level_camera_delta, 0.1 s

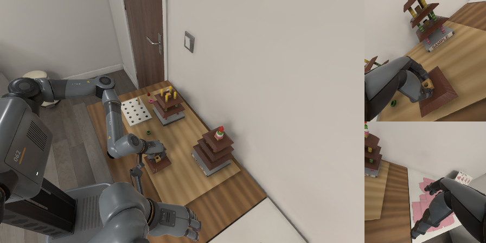R 7 570 103, 0 100 -1, 100 0 -6, 96, tips 17 -13 122, 29 106 123, 6 107 125, -18 107 121. L -81 801 424, 1 100 1, -83 1 -56, 22, tips 17 -27 123, 25 -66 125, 6 -66 124, -13 -40 60. Base. Camera 1664, 4 77 64, 100 -5 0

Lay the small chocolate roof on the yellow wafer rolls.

R500499501 L504461531500501500485t501492498i500504499m500503499r500499498
